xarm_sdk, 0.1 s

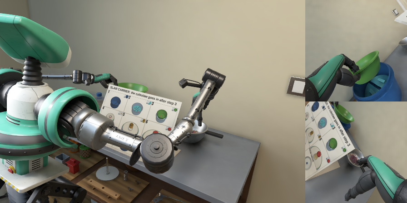R 453 -480 226, 1 0 -100, 82 58 0, 96, tips 15 -12 123, 21 106 124, 4 106 125, -12 107 122, -28 104 102. L 602 106 195, 56 -32 -76, -67 37 -65, 0, tips 15 -40 123, 23 -54 126, 7 -55 125, -10 -43 56, -22 -41 51. Base. Camera -396 -794 617, 79 50 -35, 55 -84 5
right.set_servo_cartesian([453.2, -479.7, 225.9, 179.8, 0.3, 125.2])
right.set_gripper_position(850)
right.move_thumb(15.1, -12.0, 123.1)
right.move_index(21.1, 105.7, 124.2)
right.move_middle(4.0, 106.2, 125.3)
right.move_ring(-12.5, 106.7, 121.6)
right.move_little(-28.1, 104.4, 102.2)
left.set_servo_cartesian([602.3, 106.1, 195.1, -139.5, -0.5, -119.2])
left.set_gripper_position(0)
left.move_thumb(15.0, -39.9, 123.4)
left.move_index(22.6, -53.7, 125.5)
left.move_middle(6.6, -55.3, 125.2)
left.move_ring(-10.3, -42.9, 55.8)
left.move_little(-21.8, -41.4, 51.0)
base.move(0.0, 0.0, 0.0)

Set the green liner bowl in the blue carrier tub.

right.set_servo_cartesian([453.1, -479.6, 226.0, 179.8, 0.3, 125.2])
right.move_thumb(14.9, -11.9, 123.1)
right.move_index(21.1, 105.6, 124.3)
right.move_middle(3.9, 106.2, 125.3)
right.move_ring(-12.6, 106.7, 121.6)
right.move_little(-28.2, 104.3, 102.2)
left.set_servo_cartesian([609.6, 104.5, 180.5, -140.2, -0.4, -119.2])
left.move_thumb(19.0, -55.5, 117.3)
left.move_index(21.1, -42.7, 121.2)
left.move_middle(5.6, -45.9, 120.2)
left.move_ring(-10.1, -42.4, 55.8)
left.move_little(-21.4, -41.3, 50.9)
base.move(-0.2, 0.2, 0.0)
